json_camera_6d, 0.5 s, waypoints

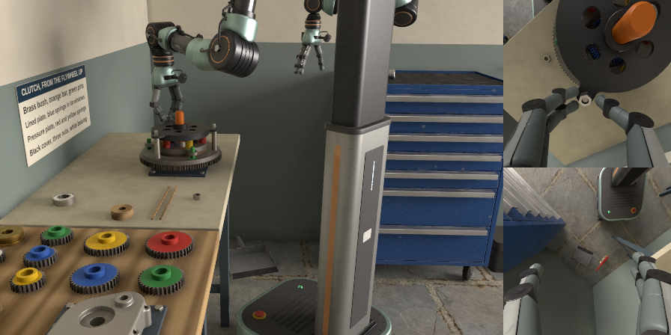R 226 -379 1813, -1 95 33, -67 24 -70, 126, tips 0 -75 146, 12 74 147, -12 74 147. L -253 -159 1430, 1 94 34, -61 28 -74, 23, tips 0 20 146, 12 -20 147, -12 -19 147. Base. Camera 455, 1 -95 -32
{"right": {"position": [0.226, -0.379, 1.813], "rotation": [0.739, 0.226, -0.635, -0.674, 0.236, -0.700], "gripper": 0.126, "thumb": [0.000, -0.075, 0.146], "index": [0.012, 0.074, 0.147], "middle": [-0.012, 0.074, 0.147]}, "left": {"position": [-0.253, -0.159, 1.430], "rotation": [0.792, 0.201, -0.577, -0.611, 0.279, -0.741], "gripper": 0.023, "thumb": [0.000, 0.020, 0.146], "index": [0.012, -0.020, 0.147], "middle": [-0.012, -0.019, 0.147]}, "base": [0.000, 0.000, 0.000]}

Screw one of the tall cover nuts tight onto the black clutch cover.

{"right": {"position": [0.226, -0.379, 1.813], "rotation": [0.739, 0.226, -0.635, -0.674, 0.236, -0.700], "gripper": 0.126, "thumb": [0.000, -0.075, 0.146], "index": [0.012, 0.074, 0.147], "middle": [-0.012, 0.074, 0.147]}, "left": {"position": [-0.249, -0.159, 1.429], "rotation": [0.884, -0.148, 0.443, 0.467, 0.315, -0.826], "gripper": 0.023, "thumb": [0.000, 0.021, 0.146], "index": [0.012, -0.020, 0.147], "middle": [-0.012, -0.019, 0.147]}, "base": [0.000, 0.000, 0.000]}
